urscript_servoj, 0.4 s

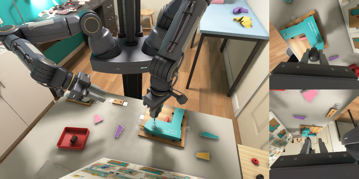R joints 68 72 79 111 -48 56 -63, 412 -134 163, 0 78 -62, -100 0 0, 30. L joints -11 48 6 98 -32 45 -100, 470 79 111, -2 -3 -100, 64 -77 1, 31. Torso joints 558. Base. Camera 850 -16 616, -72 2 -70, 6 100 -2
servoj([1.1885, 1.2636, 1.3708, 1.9454, -0.8419, 0.9711, -1.1003]) # right
rq_move(186) # right
servoj([-0.1851, 0.8451, 0.1065, 1.7067, -0.5666, 0.7785, -1.7407]) # left
rq_move(183) # left
set_torso([0.558])
set_base([0.000, 0.000, 0.0000])

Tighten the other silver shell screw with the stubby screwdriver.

servoj([1.1884, 1.2626, 1.3730, 1.9452, -0.8396, 0.9727, -1.0996]) # right
servoj([-0.0606, 0.8806, 0.2998, 1.6886, -0.7559, 0.8818, -2.5337]) # left
rq_move(255) # left
set_torso([0.556])
set_base([0.000, 0.000, -0.0001])
